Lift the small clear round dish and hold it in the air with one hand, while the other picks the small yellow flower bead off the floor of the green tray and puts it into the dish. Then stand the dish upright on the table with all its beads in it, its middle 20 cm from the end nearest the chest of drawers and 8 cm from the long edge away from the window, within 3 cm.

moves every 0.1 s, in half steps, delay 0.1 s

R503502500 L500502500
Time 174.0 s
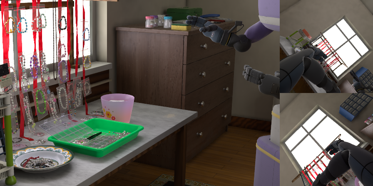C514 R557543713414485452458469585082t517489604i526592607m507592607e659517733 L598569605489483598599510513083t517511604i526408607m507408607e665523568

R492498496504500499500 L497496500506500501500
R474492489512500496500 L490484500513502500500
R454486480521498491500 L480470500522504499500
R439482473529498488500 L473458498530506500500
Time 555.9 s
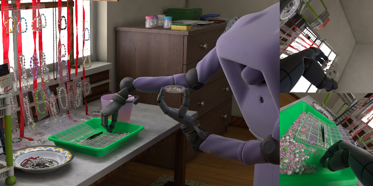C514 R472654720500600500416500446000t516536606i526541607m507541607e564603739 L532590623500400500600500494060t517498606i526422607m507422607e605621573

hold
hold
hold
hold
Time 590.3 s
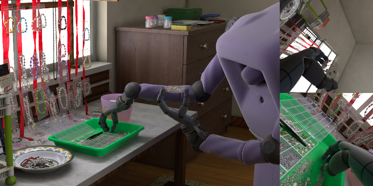C514 R471654721498600501409498542010t517527606i526553606m507553606e569614726 L532590623500400500600500494060t517498606i526422607m507422607e605621573

hold
hold
hold
hold
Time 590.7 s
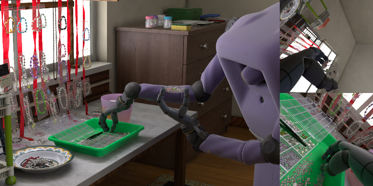C514 R471654721498600501409498542010t517527606i526553606m507553606e569614726 L532590623500400500600500494060t517498606i526422607m507422607e605621573

hold
hold
hold
hold
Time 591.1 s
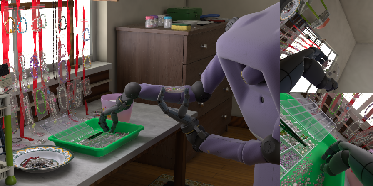C514 R471654721498600501409498542010t517527606i526553606m507553606e569614726 L532590623500400500600500494060t517498606i526422607m507422607e605621573

hold
hold
hold
hold
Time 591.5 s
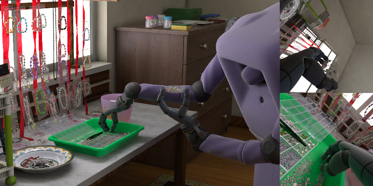C514 R471654721498600501409498542010t517527606i526553606m507553606e569614726 L532590623500400500600500494060t517498606i526422607m507422607e605621573

hold
hold
hold
hold
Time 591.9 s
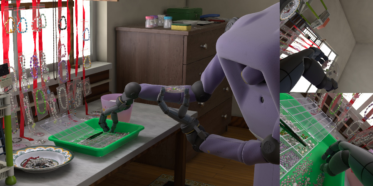C514 R471654721498600501409498542010t517527606i526553606m507553606e569614726 L532590623500400500600500494060t517498606i526422607m507422607e605621573

hold
hold
hold
hold
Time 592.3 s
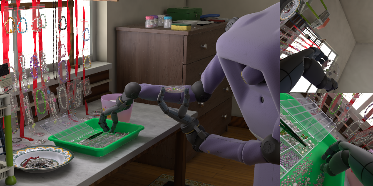C514 R471654721498600501409498542010t517527606i526553606m507553606e569614726 L532590623500400500600500494060t517498606i526422607m507422607e605621573

hold
hold
hold
hold
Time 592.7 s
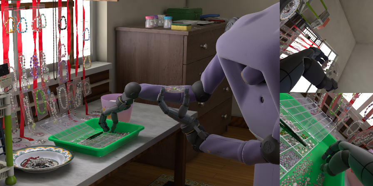C514 R471654721498600501409498542010t517527606i526553606m507553606e569614726 L532590623500400500600500494060t517498606i526422607m507422607e605621573

hold
hold
hold
hold
